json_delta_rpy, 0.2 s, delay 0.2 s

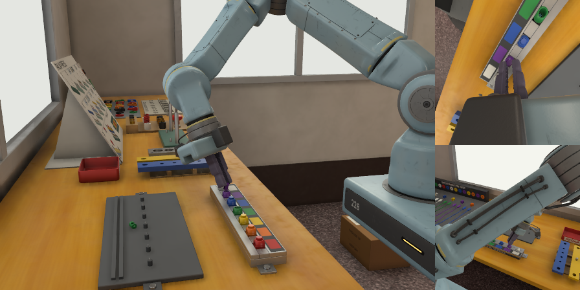R 448 -81 54, -31 33 -89, 71 70 1, 8. Base. Camera 626 693 321, -20 -95 -24, -98 21 -1

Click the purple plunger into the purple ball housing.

{"arm": {"position": {"x": -0.1, "y": -0.2, "z": -1.4}, "rotation": {"roll": -0.1, "pitch": 0.0, "yaw": 0.0}, "grip": 0.00}}
